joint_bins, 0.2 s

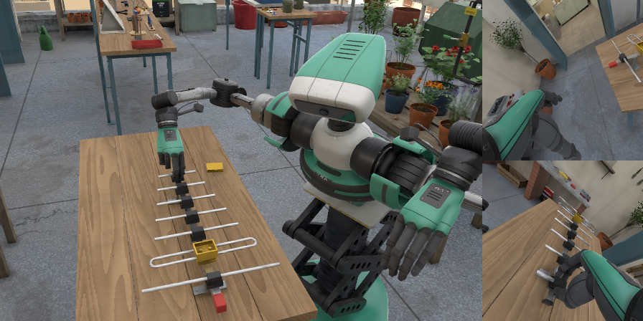R joints 109 91 -76 112 121 -74 -43, 470 -317 87, 1 2 -100, 44 90 2, 15, tips 14 29 124, 25 58 126, 6 60 125, -10 43 56, -22 41 51. L joints 151 87 -84 111 94 -100 24, 451 391 264, 0 0 -100, -100 0 0, 96, tips 15 12 123, 21 -106 124, 4 -106 125, -13 -107 122, -28 -104 102. Torso joints 101. Base. Camera 1040 599 758, -58 -64 -51, -75 66 3

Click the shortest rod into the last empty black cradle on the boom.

128 128 129 128 128 127 129 46 128 126 128 128 131 128 128 130 128 128 128 128 128 128 128 128 128 128 128 128 128 128 255 128 128 128 128 128 128 128 128 128 128 128 128 128 128 128 128 128 128 128
